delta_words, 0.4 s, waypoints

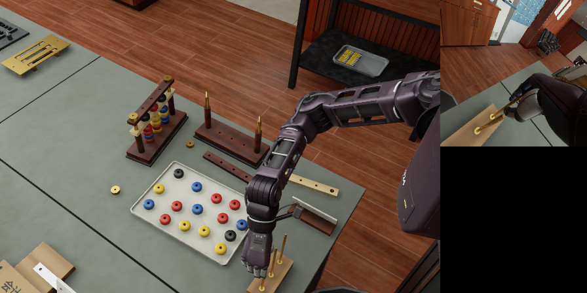R 96 920 421, 12 99 -4, -28 0 -96, 5, tips 13 26 104, 13 52 105, 5 36 62, -8 33 55, -18 32 50. Base. Camera 1061, -1 75 66, 100 1 0

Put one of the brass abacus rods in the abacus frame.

R down 13 tipaway 0 close 3t500503500i500497500m500500499r500500499l500501499 B500500500
